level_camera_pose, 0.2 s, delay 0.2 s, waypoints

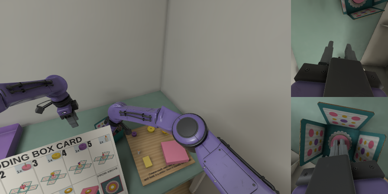R -196 603 466, -36 92 14, 36 -1 93, 5. L -348 491 447, 6 100 3, 38 1 -93, 35. Base. Camera 640, 0 60 80, 100 0 0
R451651367464592514536499593005 L413623362506600503538501407035 B500500500

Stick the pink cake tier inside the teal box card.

R451650367464592514535500594000 L413623362506600503538500407034
